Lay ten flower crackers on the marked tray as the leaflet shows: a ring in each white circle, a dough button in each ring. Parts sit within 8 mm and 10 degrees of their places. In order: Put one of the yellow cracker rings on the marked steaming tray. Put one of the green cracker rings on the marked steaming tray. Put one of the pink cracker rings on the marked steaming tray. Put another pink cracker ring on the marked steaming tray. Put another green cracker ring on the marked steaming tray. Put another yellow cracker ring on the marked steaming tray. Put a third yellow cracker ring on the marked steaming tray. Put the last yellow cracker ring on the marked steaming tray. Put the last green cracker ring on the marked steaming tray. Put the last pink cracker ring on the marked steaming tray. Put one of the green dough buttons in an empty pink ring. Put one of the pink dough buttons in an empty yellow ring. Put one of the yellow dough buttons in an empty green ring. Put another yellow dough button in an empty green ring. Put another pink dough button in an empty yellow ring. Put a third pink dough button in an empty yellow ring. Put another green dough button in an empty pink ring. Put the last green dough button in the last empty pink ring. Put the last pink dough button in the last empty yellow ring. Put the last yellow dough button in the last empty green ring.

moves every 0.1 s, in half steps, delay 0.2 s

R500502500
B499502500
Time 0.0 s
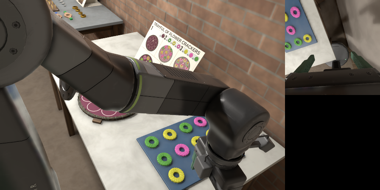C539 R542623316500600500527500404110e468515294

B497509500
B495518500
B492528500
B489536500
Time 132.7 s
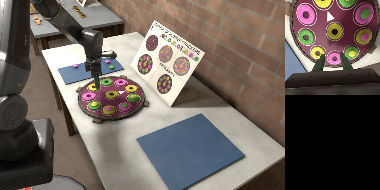C539 R451663473500600500526500403044e416531432

R502500606
R502502606
R505504607
R503506608
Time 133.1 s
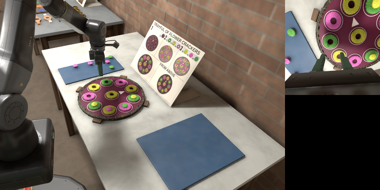C539 R452662496500600499526499403044e416539443

R502508606
R502510606
R504514606
R503518604
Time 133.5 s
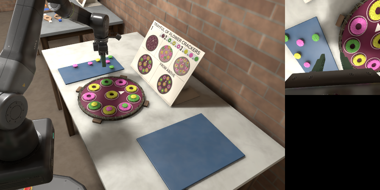C539 R453663520500600499526499403044e417552456

R503526593
R502532578
R502532551
R500524528
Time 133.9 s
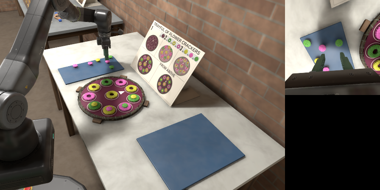C539 R453668541500600499526499403044e418569468

R501512508
hold
R499500498
hold
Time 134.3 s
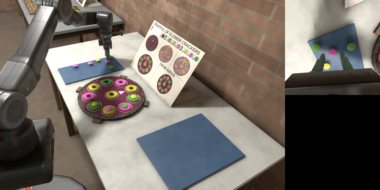C539 R454672546500600499526499403044e418574471

hold
R501500497
hold
R503498497
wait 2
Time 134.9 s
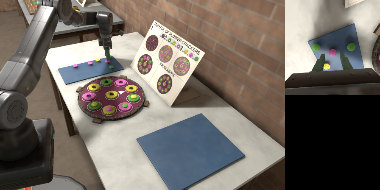C539 R454672546500600500526500403044e418574471

hold
R499518498
R497534499
R497536499
R499526498502500499479
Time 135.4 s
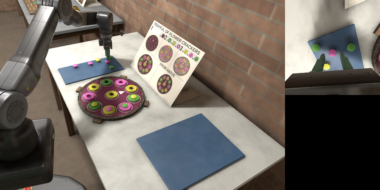C539 R454674546500600500526500403044e418575472

R501514497
R500506496500500500500
R499502498
hold
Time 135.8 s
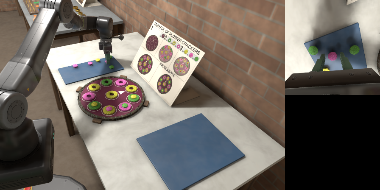C539 R454679546500600500526500403028e418577472

hold
hold
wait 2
R500484496
R505466490
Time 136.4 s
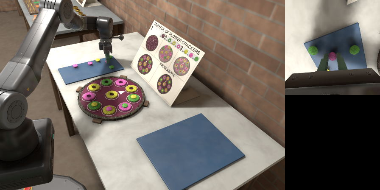C539 R454679546500600500526500403024e418577472

R515444473
R528436451
R543446428
R551468414
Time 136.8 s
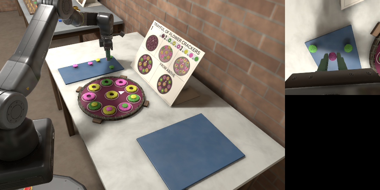C539 R457668541500600500526500403024e419568467

R555486408
R554492407
R556496406
R556498406
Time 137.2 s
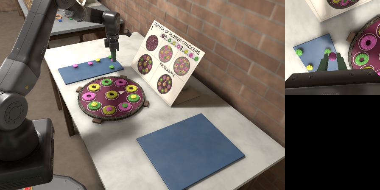C539 R468664522500600500526500403024e425556457

R556502406
R554506407
R554510407
R553516409
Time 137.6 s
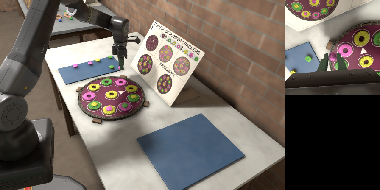C539 R480664503500600500526500403024e432549447

R550522417
R541530429
R527528453
R513524473
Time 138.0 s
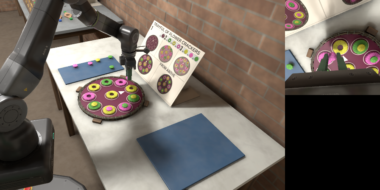C539 R491668485500600500526500403024e439547440

R507514489
hold
hold
R497500499
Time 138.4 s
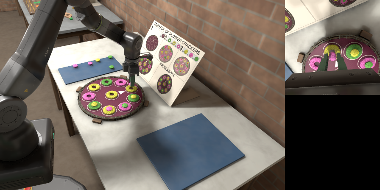C539 R493671482500600500526500403024e442548440

hold
hold
hold
R497502499
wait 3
R500512500
R500522500
R500524500
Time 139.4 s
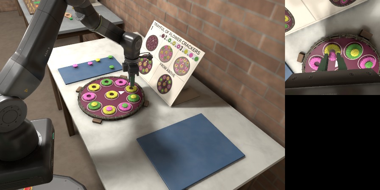C539 R492671482500600500526500403024e442548441

R499518498
R499516498
R499512498500500500514
R499508498
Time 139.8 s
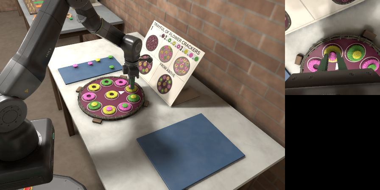C539 R492676482500600500526500403024e443550442

hold
hold
hold
hold
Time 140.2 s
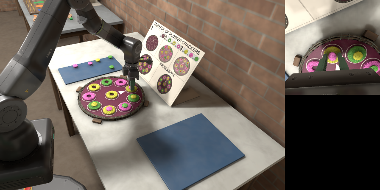C539 R492677482500600500526500403038e443551443

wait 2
R496484501
R491466505500500500506
R474450521
R455444539
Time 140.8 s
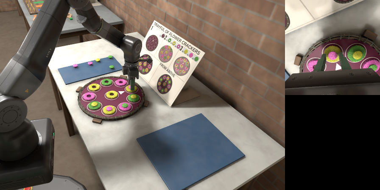C539 R492674482500600500526500403038e442549441

R436454556
R426474564
R421488569
R421492569
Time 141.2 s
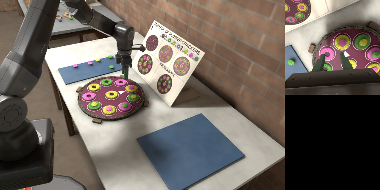C539 R479664494500600500526500403044e432545443

R419496569
R419500569
R419502569
R422502570
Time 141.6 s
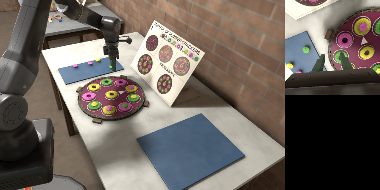C539 R462663509500600499526499403044e422546449

R421506569
R421508569
R421512569
R423518568
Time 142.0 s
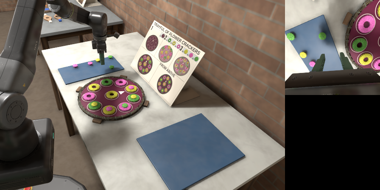C539 R446664524500600500526499403044e413551457

R431526560
R442532550
R461530532
R479524517
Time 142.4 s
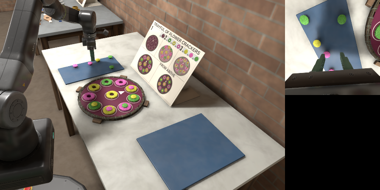C539 R431669537500600499526499403044e405559465

R493512505
hold
hold
hold
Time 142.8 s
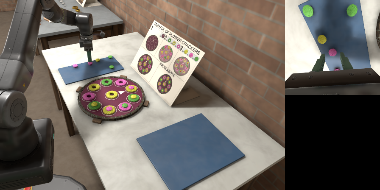C539 R428672539500600500526500403044e404562467

hold
hold
hold
R501500497
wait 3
R501518497
R501534497
R501536497
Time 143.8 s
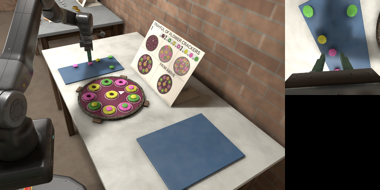C539 R428673539500600500526500403044e404562467

R501526497500500500479
R500514500
R499506498
R499502498
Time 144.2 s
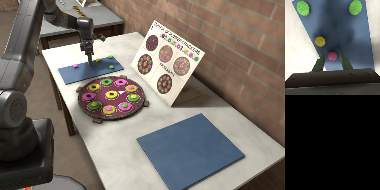C539 R429679539500600500526500403044e404566469

hold
hold
hold
hold
